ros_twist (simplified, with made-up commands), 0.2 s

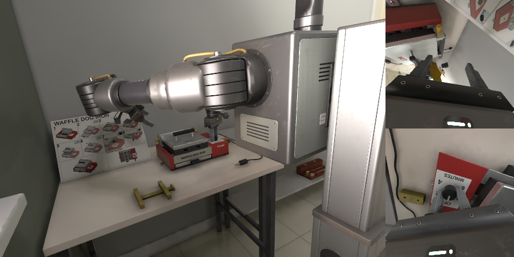R 580 -61 84, 2 1 -100, -44 90 0, 31. L 713 236 227, 31 -72 -62, 86 -6 50, 80. Base. Camera -311 540 452, 85 -45 -27, -49 -87 -9

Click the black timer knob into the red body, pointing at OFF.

right_twist: {linear: {x: -0.001, y: -0.004, z: 0.039}, angular: {x: 0.00, y: 0.00, z: 0.00}}
right_gripper: {position: 0.000}
left_twist: {linear: {x: 0.000, y: 0.000, z: 0.000}, angular: {x: 0.00, y: 0.00, z: 0.00}}
left_gripper: {position: 0.080}
cmd_vel: {linear: {x: 0.000, y: 0.000}, angular: {z: 0.00}}
